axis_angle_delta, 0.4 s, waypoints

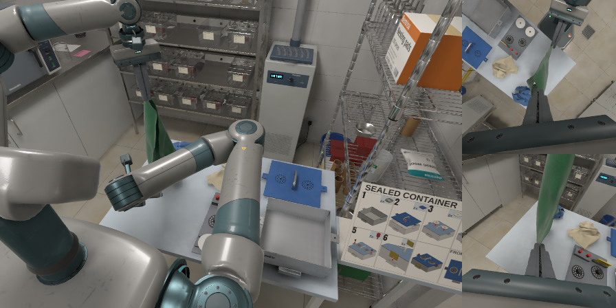R 421 119 237, 63 26 -73, 38 -93 0, 2. L 603 176 473, 0 0 -100, -75 66 0, 2. Base. Camera -52 -285 912, 71 19 -68, 27 -96 2

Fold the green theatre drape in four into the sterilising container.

right position: -3.0 -1.8 2.8; rotation: -0.32 0.88 -0.35 14.1; gripper: 0.3
left position: 1.8 -2.8 -1.6; rotation: 0.00 -0.02 -1.00 11.5; gripper: 0.3
base: 0.0 0.0 0.0
